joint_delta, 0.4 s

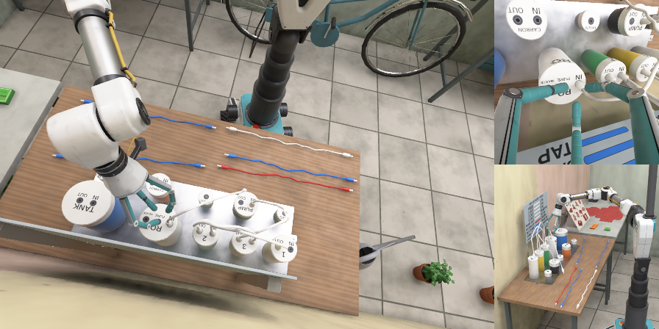R joints 113 66 -115 84 108 -66 -27, 656 -474 238, 27 24 -93, 71 61 36, 30, tips 0 -21 200, 18 11 199, -18 10 200. Torso joints 367. Base. Camera 808 -358 909, -36 17 -92, 13 98 13

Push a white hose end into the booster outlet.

R550592495633456492726499t500500500i501499500m500500499 T502 B500500500
